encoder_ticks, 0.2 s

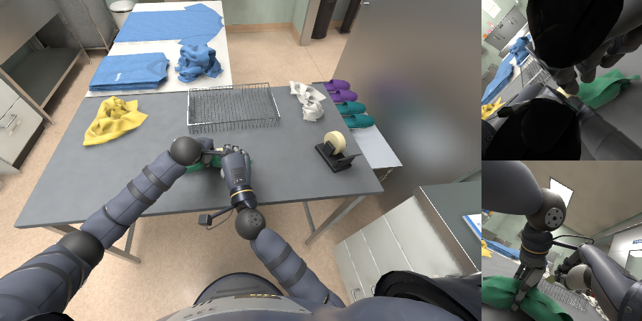R joints -9 3 -38 113 -82 -28 80, 492 10 959, 85 21 -49, 50 0 86, 0, tips 15 41 125, 21 51 126, 5 48 126, -13 47 122, -28 49 110. L joints 32 20 -49 102 13 -78 42, 545 61 857, 2 -1 -100, -99 17 -2, 14, tips 16 -29 124, 21 -58 125, 4 -58 125, -13 -53 122, -27 -58 109. Torso joints 736. Base. Head -6 54. Camera 123 -7 1438, 58 -6 -81, -10 -99 0
1946,2083,1618,3333,1111,1733,2963,0,15,41,125,21,51,126,5,48,126,-13,47,122,-28,49,110,2409,2279,1496,3204,2194,1164,2523,14,16,-29,124,21,-58,125,4,-58,125,-13,-53,122,-27,-58,109,736,0,0,2048,1982,2666

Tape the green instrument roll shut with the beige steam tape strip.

1945,2081,1616,3326,1083,1729,2985,0,17,64,116,20,38,121,5,42,122,-13,47,122,-28,49,110,2409,2280,1496,3205,2194,1164,2523,13,15,-31,124,21,-58,125,4,-58,125,-13,-53,122,-27,-58,109,737,0,0,2048,1980,2665
